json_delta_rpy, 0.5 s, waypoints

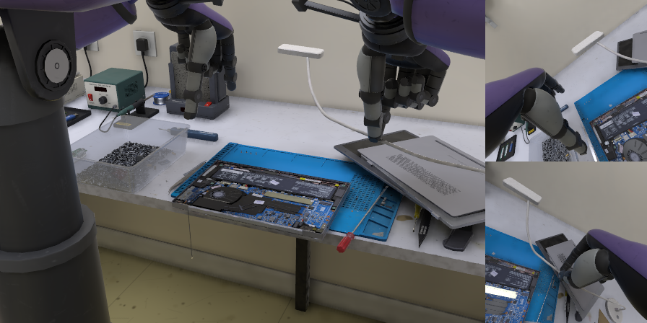R 629 -263 169, 0 7 -100, 98 -22 -1, 0, tips 26 71 217, 29 91 218, 11 78 116, -17 73 103, -37 71 94. L 675 119 178, 1 0 -100, -100 1 -1, 120, tips 26 19 216, 27 -179 219, 11 -76 130, -17 -70 116, -38 -68 104. Camera -357 -435 577, 81 38 -44, 41 -91 -3

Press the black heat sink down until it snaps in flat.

{"right": {"position": {"x": 0.3, "y": 8.8, "z": -26.0}, "rotation": {"roll": -4.0, "pitch": 0.0, "yaw": -0.1}, "thumb": {"thumb_x": 1.1, "thumb_y": 3.0, "thumb_z": -1.0}, "index": {"index_x": 0.2, "index_y": -2.6, "index_z": -0.7}, "middle": {"middle_x": 0.0, "middle_y": -1.0, "middle_z": 1.9}, "ring": {"ring_x": -0.3, "ring_y": 0.1, "ring_z": 2.4}, "little": {"little_x": 0.9, "little_y": -0.9, "little_z": 2.2}}, "left": {"position": {"x": -0.4, "y": 0.0, "z": -0.2}, "rotation": {"roll": 0.2, "pitch": 0.3, "yaw": 0.1}, "grip": 0.72, "thumb": {"thumb_x": 0.8, "thumb_y": 0.1, "thumb_z": 0.2}, "index": {"index_x": -0.1, "index_y": -3.1, "index_z": -1.4}, "middle": {"middle_x": -0.3, "middle_y": -0.1, "middle_z": -0.3}, "ring": {"ring_x": -0.2, "ring_y": -0.1, "ring_z": 0.3}, "little": {"little_x": 1.0, "little_y": 0.0, "little_z": -0.3}}}
